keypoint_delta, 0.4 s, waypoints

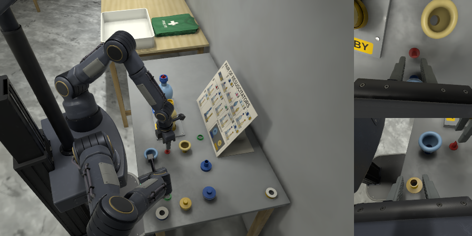R -129 948 583, -30 73 62, 90 0 44, 39. L -61 972 765, 0 100 0, 43 0 -90, 31. Base. Camera 1749, -1 72 70, 100 1 0

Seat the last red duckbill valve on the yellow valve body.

R500500500500500499500500499 L503504497501499499501499499 B500500500
